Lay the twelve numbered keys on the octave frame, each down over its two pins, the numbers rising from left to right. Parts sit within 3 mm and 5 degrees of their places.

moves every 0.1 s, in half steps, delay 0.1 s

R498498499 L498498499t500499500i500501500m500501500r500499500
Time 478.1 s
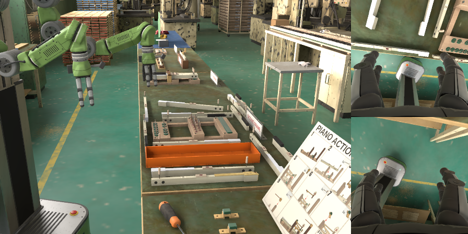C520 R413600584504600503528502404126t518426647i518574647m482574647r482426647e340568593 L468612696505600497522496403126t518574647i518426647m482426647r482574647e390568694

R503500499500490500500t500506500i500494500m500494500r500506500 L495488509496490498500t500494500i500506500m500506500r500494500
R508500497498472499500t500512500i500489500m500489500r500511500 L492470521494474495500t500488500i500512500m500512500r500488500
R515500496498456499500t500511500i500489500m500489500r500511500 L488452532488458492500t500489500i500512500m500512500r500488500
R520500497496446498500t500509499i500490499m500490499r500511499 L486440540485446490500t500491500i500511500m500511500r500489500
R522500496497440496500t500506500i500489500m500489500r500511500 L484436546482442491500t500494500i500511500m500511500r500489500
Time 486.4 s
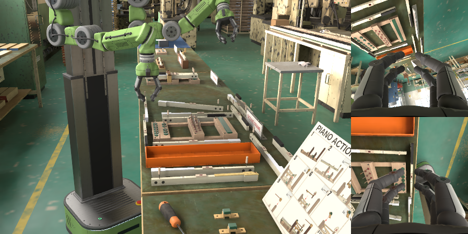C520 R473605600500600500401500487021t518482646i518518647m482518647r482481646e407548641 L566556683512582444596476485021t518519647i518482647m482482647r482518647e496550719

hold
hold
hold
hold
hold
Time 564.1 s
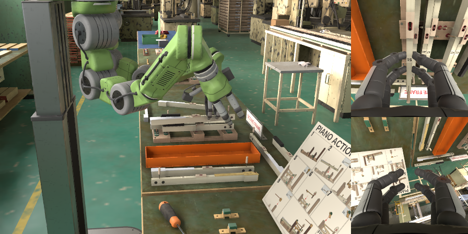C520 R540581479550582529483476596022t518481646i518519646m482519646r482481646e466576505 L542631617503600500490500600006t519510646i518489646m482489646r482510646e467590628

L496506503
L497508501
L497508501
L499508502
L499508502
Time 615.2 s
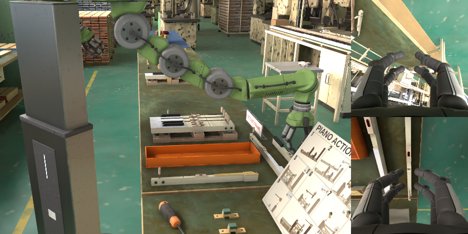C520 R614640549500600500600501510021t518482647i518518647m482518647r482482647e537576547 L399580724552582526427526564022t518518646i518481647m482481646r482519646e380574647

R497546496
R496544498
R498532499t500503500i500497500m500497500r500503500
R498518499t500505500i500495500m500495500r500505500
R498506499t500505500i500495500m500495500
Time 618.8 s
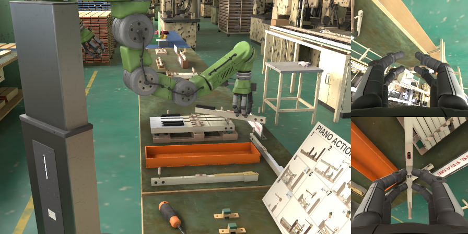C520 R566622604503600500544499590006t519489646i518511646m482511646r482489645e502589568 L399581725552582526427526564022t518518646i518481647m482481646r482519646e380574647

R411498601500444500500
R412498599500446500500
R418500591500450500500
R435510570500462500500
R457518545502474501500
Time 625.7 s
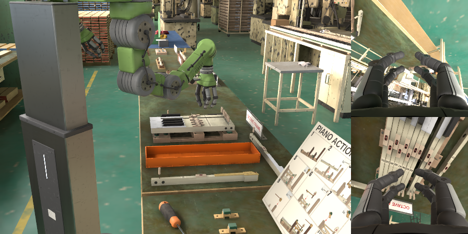C520 R536625639502600501447501585022t519481646i518519646m482519646r482481646e492588580 L398581725552582526427526564022t518518646i518481647m482481646r482519646e380574647

R480498521500440500500t500503499i500495499m500495499r500505499
R478498520500440500500t500501500i500499500m500499500r500500501
R478498520500438500500t500503499i500496499m500495499r500504499
R479500523500438500500t500499501i500502501m500502501r500498501
R479500523500440500500
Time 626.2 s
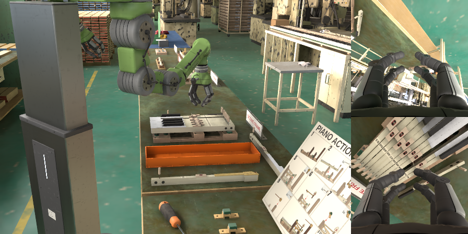C520 R531625645501600501410501543017t519483646i518516646m482516646r482484646e490585583 L398581725552582526427526564022t518518646i518481647m482481646r482519646e380574647

R479498523500440500500
R480498521500438500500r500499500
R480498521500438500500
R480498521500440500500
R480498521500440500500
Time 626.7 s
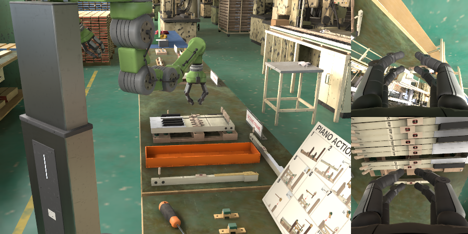C520 R525625653501600501402501482021t519482647i518518647m482518647r482482647e488581587 L398581725552582526427526564022t518518646i518481647m482481646r482519646e380574647

R478498520500438500500
R478500520500438500500
R479498523500438500500
R479498523500440500500
R480498521500440500500
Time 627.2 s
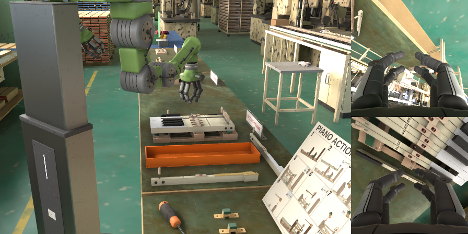C520 R519625660501600500427500432021t519482647i518518647m482518647r482482647e487578591 L398581725552582526427526564022t518518646i518481647m482481646r482519646e380574647

R480498521502438501500
R480498521501438503500
R480498521500440500500
R478498522500440500500
R479502523500440500500
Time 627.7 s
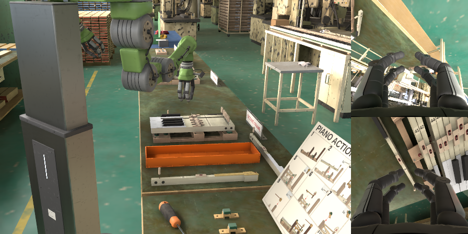C520 R514625665500600500470500405021t519482647i518518647m482518647r482482647e486575594 L398581725552582526427526564022t518518646i518481647m482481646r482519646e380574647

R482524518502446501500
R486546515502454501500e495488509 Le501502503
R492560507500472500500
R497556501
R500538496
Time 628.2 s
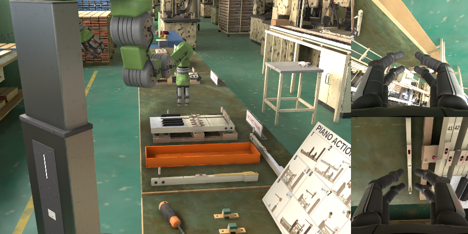C520 R510636670500600499509499400021t519482647i518518647m482518647r482482647e484573598 L398581725552582525427526564022t518518646i518481647m482481646r482519646e380574647

R499510497
hold
hold
hold
hold
R502514496502500501500
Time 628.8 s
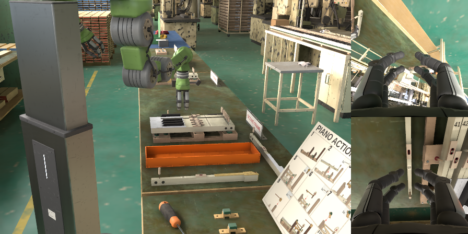C520 R510638670500600499508499400021t519482647i518518647m482518647r482482647e484574597 L398581725552582526427526564022t518518646i518481647m482481646r482519646e380574647

R502530496
R500544496
R499546497
R500542496
R502530496t500503500i500497500m500496500r500503500
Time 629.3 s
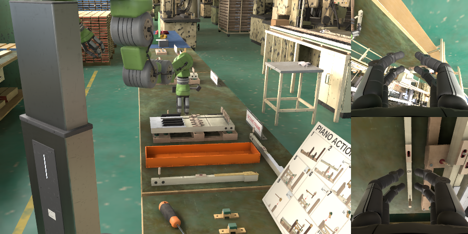C520 R510646670499600500508500400021t519482647i518518647m482518647r482482647e484578597 L398581725552582526427526564022t518518646i518481647m482481646r482519646e380574647

R501518498t500506500i500495500m500494500r500505500
R499508497i500495500r500505500
Rt500506500i500494500m500494500r500505500
Rt500503500i500494500m500494500r500505500
Rt500500499i500499500m500499500r500503500
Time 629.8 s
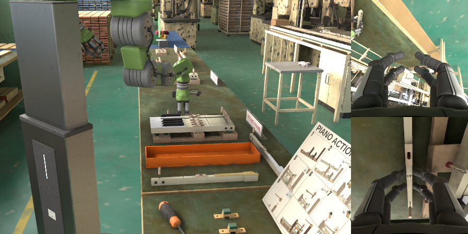C520 R510651670499600500508500400010t519487647i518513647m482513648r482487647e484580597 L398581725552582526427526564022t518518646i518481647m482481646r482519646e380574647

Rt500511495i500484493m500484492r500516493
Rt500522488i500470483m500470482r500530483
R501498498t500529483i500461473m500460472r500539473
R501492498i500462474m500461474
R499480497m500462474
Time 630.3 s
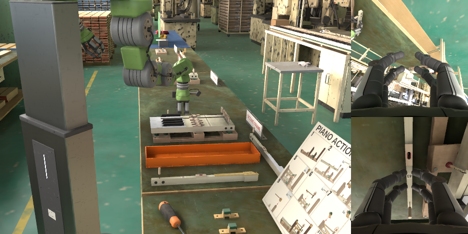C520 R510651670499600500508500400006t519489646i518511646m482511646r482489646e484580597 L398581725552582525427526564022t518518646i518481647m482481646r482519646e380574647

R499456497r500537475
R499432497
R502414496
R501410498
R499426497
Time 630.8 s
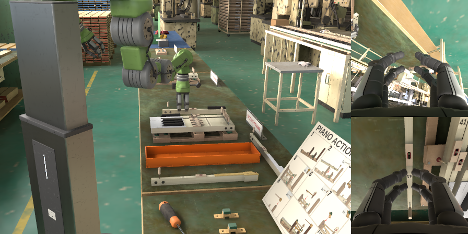C520 R510638670500600500508500400006t519490646i518511646m482511646r482489646e484576597 L398581725552582525427526564022t518518646i518481647m482481646r482519646e380574647

R499448497
R499472497
hold
hold
hold
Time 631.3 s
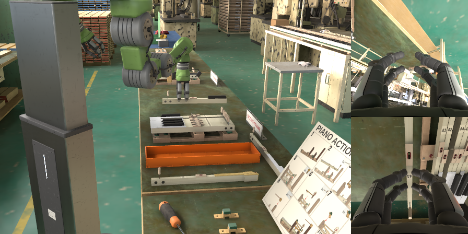C520 R510627670499600500508500400006t519490646i518511646m482511646r482489646e484570597 L398581725552582525427526564022t518518646i518481647m482481646r482519646e380574647

R506480492500514500500
R511466488501530498500
R515472483501544498500
R517490480500554500500
R519498480500560500500
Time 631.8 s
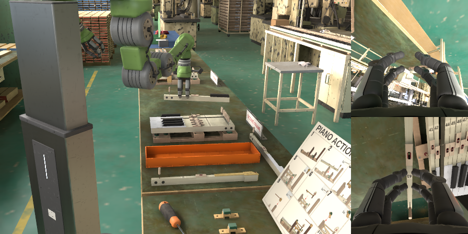C520 R513622668500600500484500401006t519490646i518511646m482511646r482489646e485570596 L398581725552582526427526564022t518518646i518481647m482481646r482519646e380574647

R521500481500562500500
R521498481500560500500
R522498480501560498500
R518498478501560498500
R520498479500560500500
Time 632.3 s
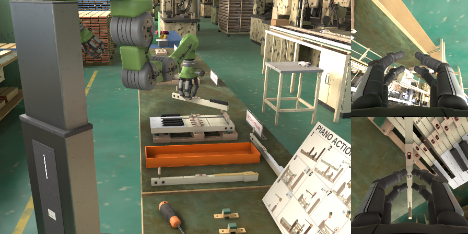C520 R518622663501600501434501425006t519490646i518511646m482511646r482489646e486573593 L398581725552582525427526564022t518518646i518481647m482481646r482519646e380574647

R519500480500560500500
R521498481500560500500
R520500479500560500500
R522498480501560498500
R519498480501560498500
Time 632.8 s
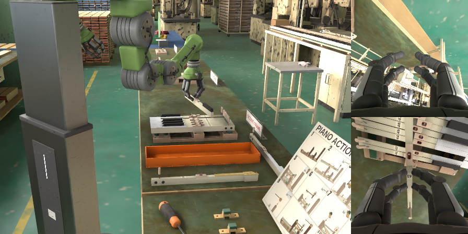C520 R523622659501600501404502472006t519490646i518511646m482511646r482489646e488577591 L398581725552582525427526564022t518518646i518481647m482481646r482519646e380574647

R519498480500560500500
R519498480500560500500
R519498480502560501500t500526485i500462474
R520500479503560499500
R522498480501560498500
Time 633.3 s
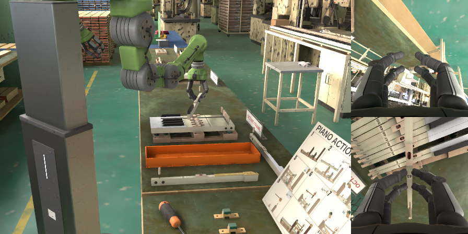C520 R528622654502600501404502527006t519489646i518511646m482511646r482489646e490580589 L398581725552582525427526564022t518518646i518481647m482481646r482519646e380574647

R519498480500560500500
R519498480502560501500
R520498479502560501500
R520498479503560499500
R519498480503560499500
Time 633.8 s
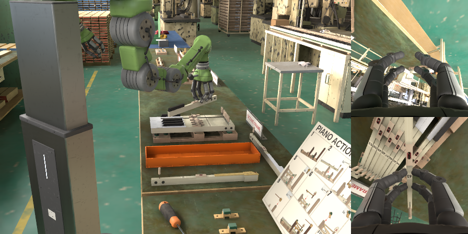C520 R534622649503600501433501574006t519489646i518511646m482511646r482489646e492583587 L398581725552582525427526564022t518518646i518481647m482481646r482519646e380574647

R519500480502560501500
R521498481500558500500
R518500482500554500500e507504495
R514510485503542499500e505506494
R510518489503528499500
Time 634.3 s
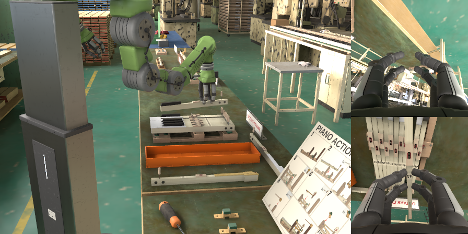C520 R539623645503600500480500598006t519489646i518511646m482511646r482489646e494585586 L398581725552582526427526564022t518518646i518481647m482481646r482519646e380574647

R504514493500514500500
hold
hold
hold
R499512497502500501500
R499526497
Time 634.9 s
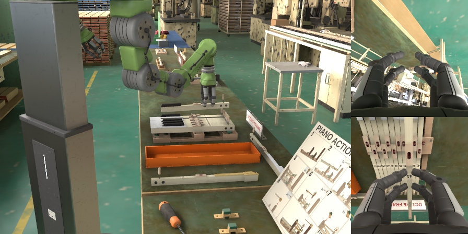C520 R540625644504600500489500599006t519489646i518511646m482511646r482489646e494587585 L398581725552582526427526564022t518518646i518481647m482481646r482519646e380574647

R501532498502500501500
R501526498
hold
hold
hold
